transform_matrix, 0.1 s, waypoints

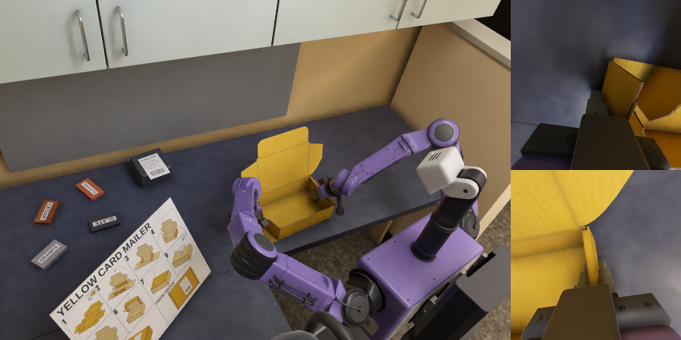R 500 -79 25, 52 -4 -85, -8 -100 0, 13. L 507 247 23, -1 -4 -100, -8 -100 4, 0. Base. Camera -154 815 1188, 53 -47 -71, -57 -81 11
right matrix: 0.848 -0.076 0.525 0.500 -0.063 -0.997 -0.043 -0.079 0.527 0.003 -0.850 0.025; gripper: 0.013
left matrix: 0.997 -0.075 -0.006 0.507 -0.075 -0.996 -0.038 0.247 -0.003 0.039 -0.999 0.023; gripper: 0.000
base: 0.000 0.000 0.000

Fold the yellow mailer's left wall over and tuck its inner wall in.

right matrix: 0.831 -0.084 0.550 0.503 -0.070 -0.996 -0.047 -0.080 0.552 0.000 -0.834 0.016; gripper: 0.004
left matrix: 0.997 -0.077 0.008 0.508 -0.072 -0.960 -0.270 0.241 0.028 0.269 -0.963 0.043; gripper: 0.010
